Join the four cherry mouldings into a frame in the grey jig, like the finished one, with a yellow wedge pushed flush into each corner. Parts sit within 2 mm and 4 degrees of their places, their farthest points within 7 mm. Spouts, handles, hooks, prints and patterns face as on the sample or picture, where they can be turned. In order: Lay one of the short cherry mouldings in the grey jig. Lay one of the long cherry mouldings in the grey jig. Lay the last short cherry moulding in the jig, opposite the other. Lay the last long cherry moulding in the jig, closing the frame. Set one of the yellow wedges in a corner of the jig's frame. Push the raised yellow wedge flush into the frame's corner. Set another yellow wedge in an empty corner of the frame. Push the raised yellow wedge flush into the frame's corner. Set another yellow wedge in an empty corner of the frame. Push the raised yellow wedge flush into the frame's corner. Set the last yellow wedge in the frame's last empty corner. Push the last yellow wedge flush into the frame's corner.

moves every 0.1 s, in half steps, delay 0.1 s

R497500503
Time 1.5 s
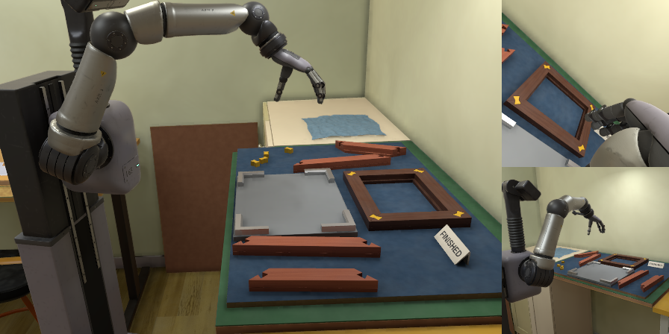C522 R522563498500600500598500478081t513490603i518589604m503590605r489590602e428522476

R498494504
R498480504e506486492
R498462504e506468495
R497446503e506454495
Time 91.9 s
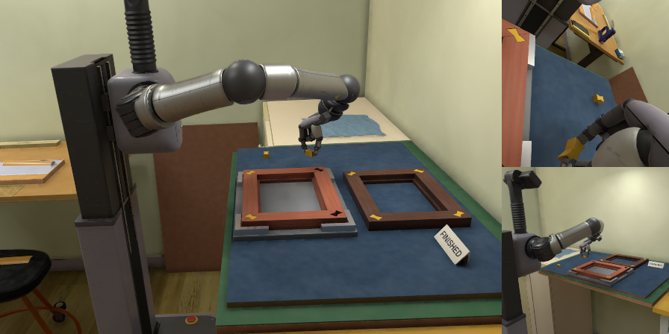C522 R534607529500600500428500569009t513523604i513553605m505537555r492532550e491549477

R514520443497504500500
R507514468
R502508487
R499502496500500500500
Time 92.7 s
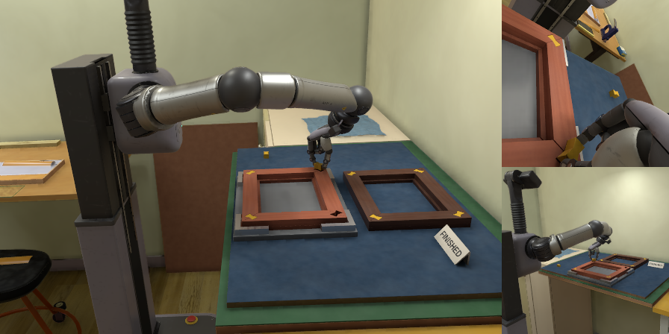C522 R537610516500600500430500571009t513523604i513553605m505537555r492532550e490551473

hold
R498498504
hold
hold
R497498503
R497498503
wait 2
R498498504
R500500506500498500500
hold
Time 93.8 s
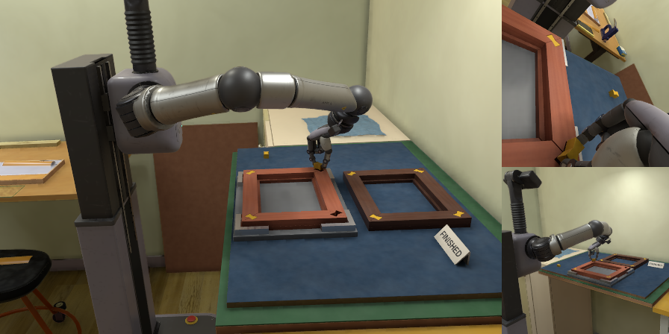C522 R537610516500600500430500571009t513523604i513553605m505537555r492532550e490551473

R498502504
R497502503
R497504503
R498504501
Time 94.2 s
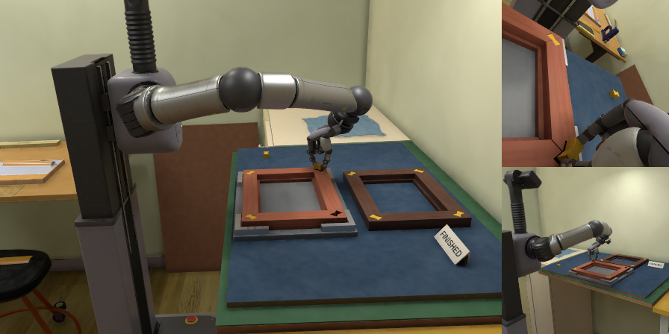C522 R537611517500600500429500571009t513523604i513553605m505537555r492532550e490551474

R498504501
R498504501
R498506501
hold
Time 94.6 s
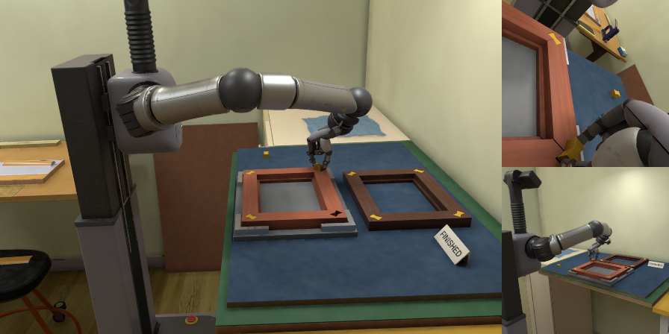C522 R537612517500600500429500571009t513523604i513553605m505537555r492532550e490552474

hold
hold
R498500501t500506499i501494499
R498496501498500501500t500501500i500499500e500508497
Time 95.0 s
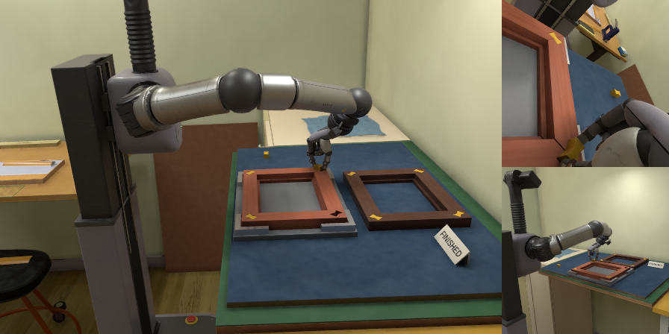C522 R537612517500600500429500571009t513523604i513553605m505537555r492532550e490552474

R497490503t500499500i500501500e497502497
R498484504t500497500i500503500
R494478508498500501500t500496500i500504500
R488476513497500503500t500493500i500509500m500500502r500500502
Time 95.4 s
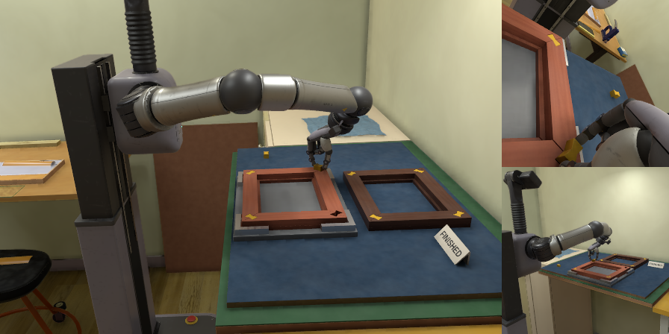C522 R537611517499600500429500571013t512520605i513555606m505537555r492532550e490552473

R480482520t500492500i500511500m500501503r500501504
R474488525497500503500m500500505
R474494525t500497500m500500505r500501503
R477500522r500501502
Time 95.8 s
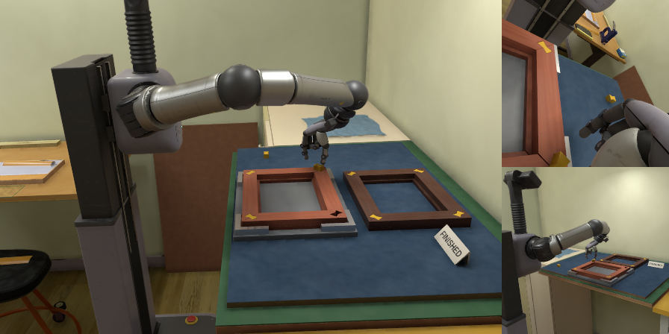C522 R534608519498600498429500571027t512512605i513566606m505537559r492533553e490550473

R485502516r500501502
hold
hold
R497498503
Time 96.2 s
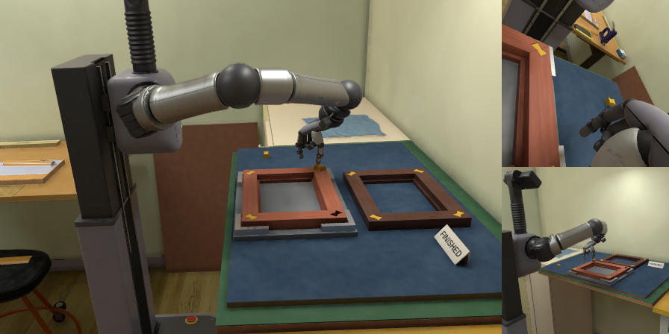C522 R531608522497600498429500571027t512512605i513567606m505537562r492534555e489549473

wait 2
R498500501
R498506501
R498510501
R498512501
R498514501
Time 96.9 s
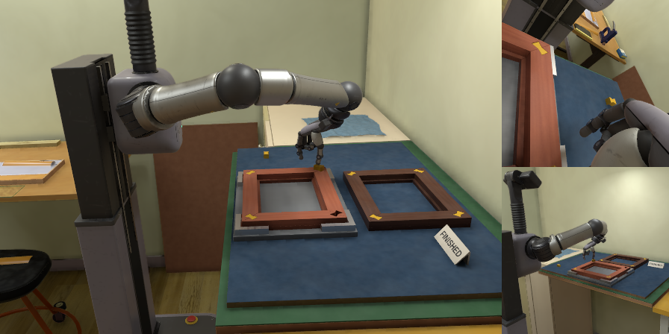C522 R531609522498600498429500571027t512512605i513567606m505537562r492534555e489550473

R498518501
R498520501498500501500
R500524503t500501500
R500528503t500502500
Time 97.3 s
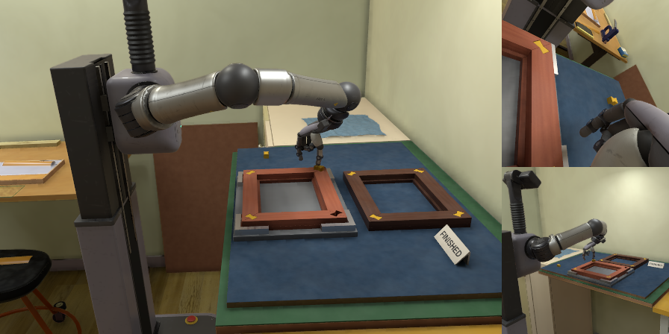C522 R531610522499600497430501571029t512511605i513567606m505537562r492534555e489550473

R501530502
R500530500t500502500
R500532500
R500532500t500503500
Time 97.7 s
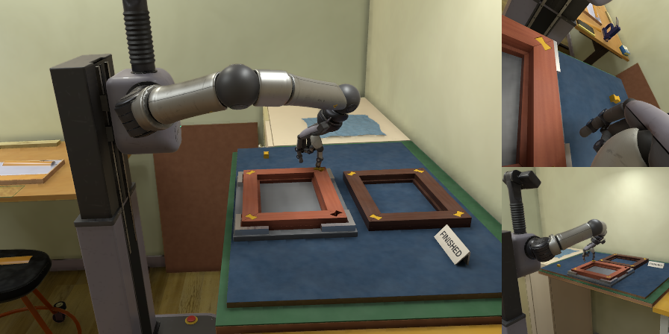C522 R531612522499600497430502571028t513511604i513567606m505537562r492534555e489550473

R500534500
R498532501
R498536501
R500540500t501504501
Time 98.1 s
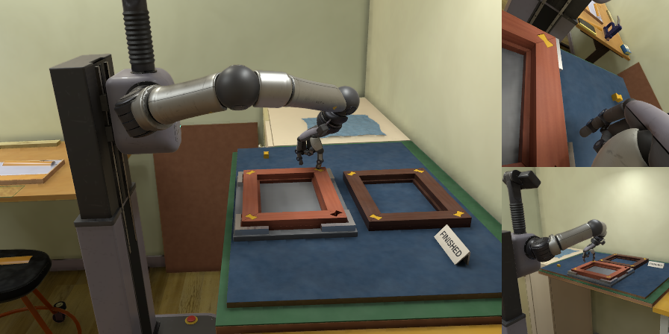C522 R531613522500600497430503571029t512510604i513567606m505537562r492534555e489551473

R502544499
Rt501506501
R508504501500500500500t501507501
Rt501508501
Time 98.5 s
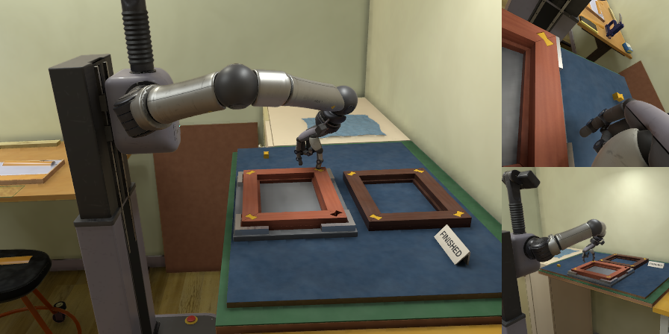C522 R531613522502600495430505571031t512509604i513567606m505537562r492534555e489550473

R506504500503500503500t501508501
Rt499505501
Rt498504500
Rt498503500
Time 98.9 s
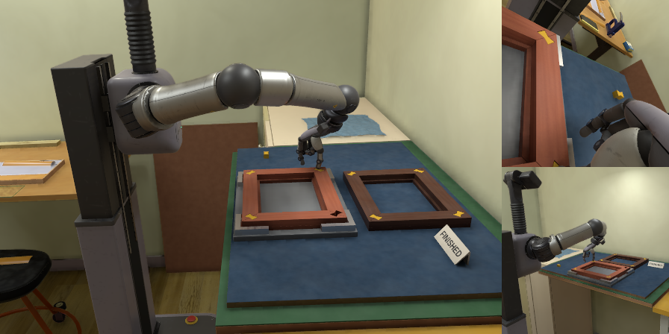C522 R532613522502600495430505571026t514513605i513567606m505537562r492534555e489550473

R500506503
R500496503t498503500
R500480503t497503499
R500476503
Rt499498499
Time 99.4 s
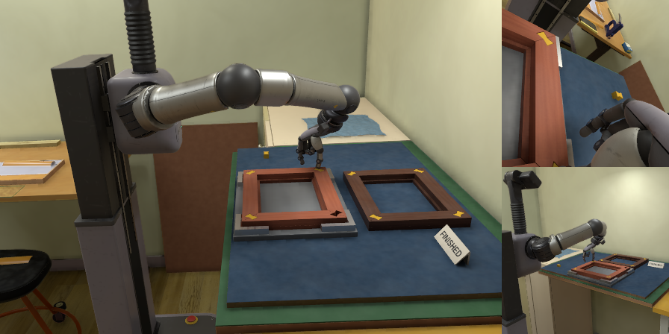C522 R532612522501600496430504571024t513515605i513567606m505537562r492534555e489549473

R497490503t501496500
hold
hold
hold
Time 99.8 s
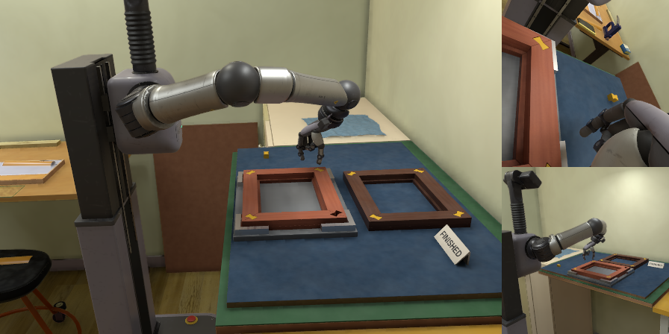C522 R532609522501600496430503571027t512513605i513567606m505537562r492534555e489549473

R495492507500502500500
R489486515500508500500
R476484536500518500500
R460486561500530500500
R442492586503544500500
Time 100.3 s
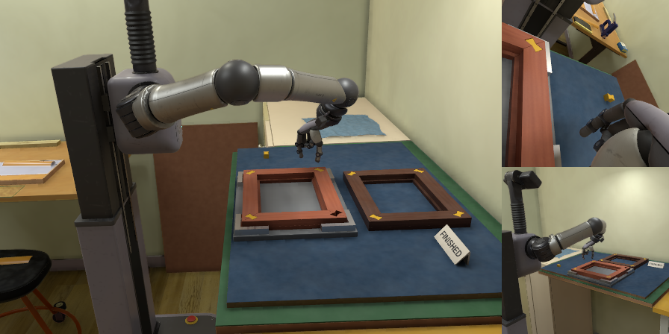C522 R531608523501600496432503573027t513512605i513567606m505537562r492534555e488547473

R432496605503554500500
R424498615504560499500
R423500619504562499500
R421508620504562499500
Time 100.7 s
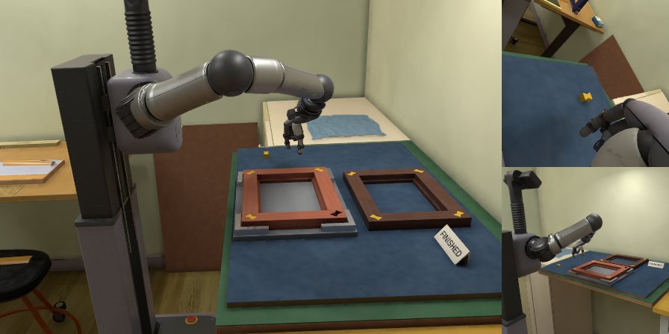C522 R521607540500600497456503590027t513512605i513567606m505537562r492534555e485541471

R423520619504562499500
R431534607503554500500
R443542588503546500500
R461538559503530500500
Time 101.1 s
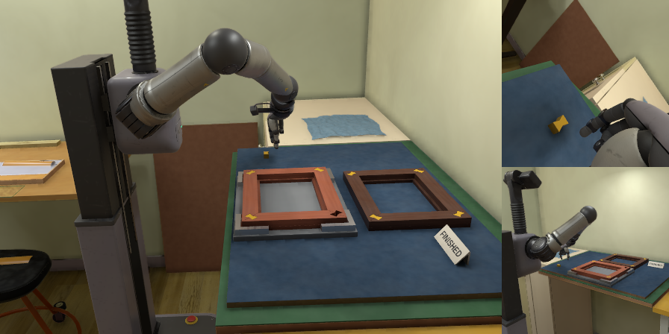C522 R509610559500600499489501599027t513512605i513567606m505537562r492534555e483531480

R478526532502518499500
R489514515502508499500
hold
hold
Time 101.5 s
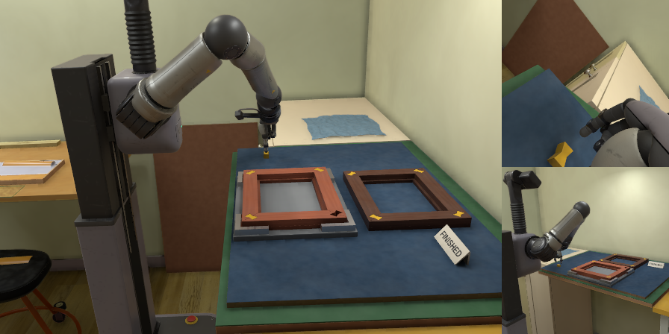C522 R504615567500600500503501600027t513512605i513567606m505537562r492534555e483527489

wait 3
R500500500
hold
hold
R500510500t500505500i500495500
R500518500
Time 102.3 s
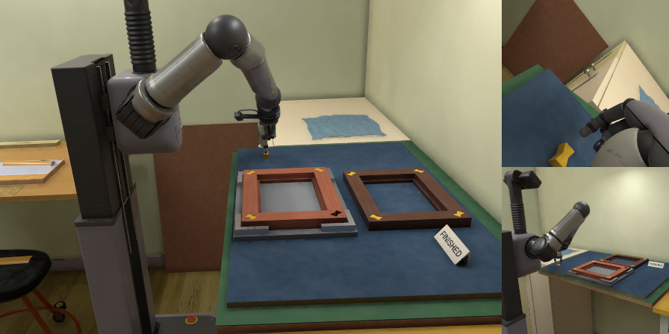C522 R504615567500600500504500600027t513512605i513567606m505537562r492534555e483527489

R501526502t500505500i500494500
R503526503t500505500i500493500
R501520502t500504500i500493500
Rt500504500i500493500
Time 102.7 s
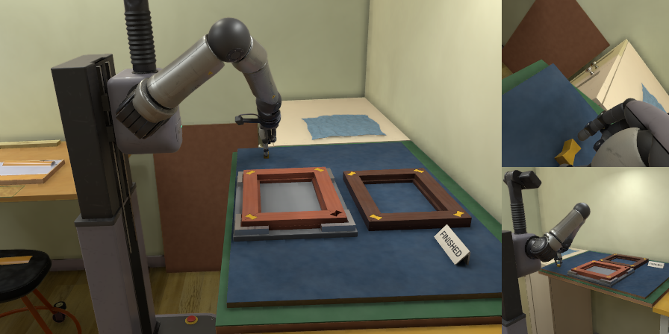C522 R504619567500600500504500600018t513518605i513560606m505537562r492534555e485529490

Rt500505500i500493500
R498500501t500505500i501493500
R498502501t500501499i500497499
Rt500505499i501493498r500500499
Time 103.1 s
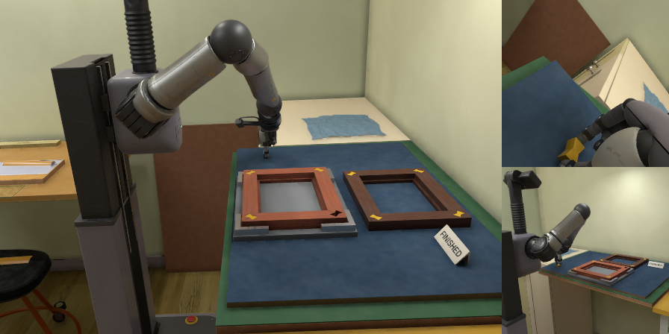C522 R504620567500600500504500600012t513521605i513554606m505537562r492534555e486529490

Rt501510497i502489496m500500497r500500498
Rt501513497i502488496r500500497
hold
Rt501513497i501488496m500500497r500500498
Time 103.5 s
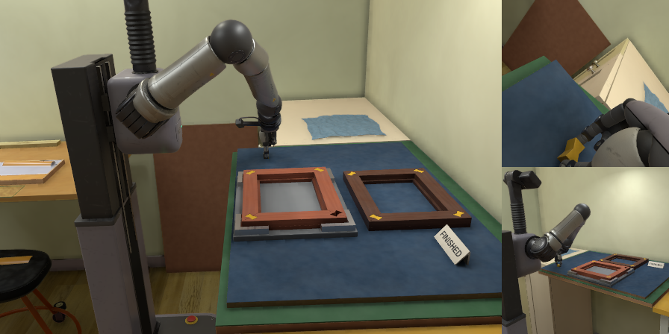C522 R504621567500600500504500600010t513522604i513552606m506537559r492534553e486529490

Rr500500498
Ri502488496m500500497r500500498
Rr500498499
Rr500498499
hold
Rr500499499
hold
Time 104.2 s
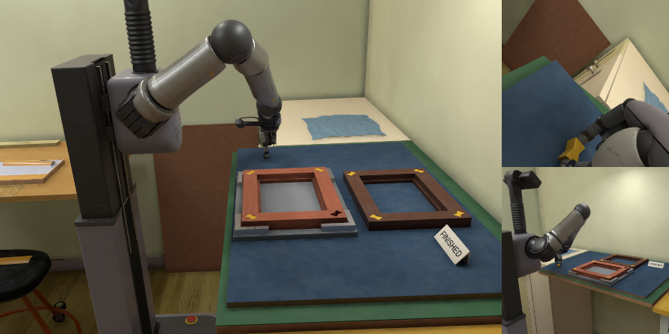C522 R504621567500600500504500600010t513522605i513552605m506537556r492532550e486529490

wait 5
R500494503
R498486501
R500466500
R500448497
R504434486500502500500
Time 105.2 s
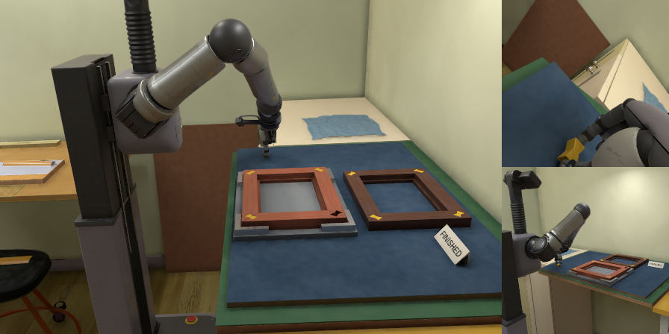C522 R504619567500600500504500600010t513522605i513552605m506537556r492531550e485528490

R508434469500506500500
R517450440500512500500
R525470413500518500500
R534486389500522500500
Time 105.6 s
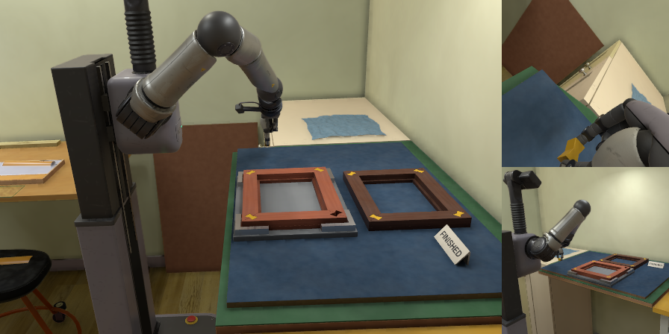C522 R506608562500600500507500600010t513522605i513552605m506537556r492531550e479524483

R537494377500524500500
R539498370498526501500
R539498370498526501500
R539500370498526501500
